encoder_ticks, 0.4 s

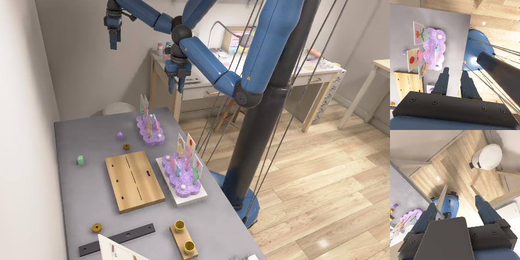R joints 19 24 90 0 -114 -11, 539 -374 249, 0 0 -100, -14 -99 0, 94. L joints -49 -4 118 0 -114 150, 290 -25 204, 0 -1 -100, -98 -19 0, 30. Torso joints 831. Base. Camera 464 910 742, -23 -76 -61, -97 18 14
2266,2320,3070,2050,753,1922,94,1492,2005,3391,2049,753,3754,30,831,0,0,2048

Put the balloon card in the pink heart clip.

done
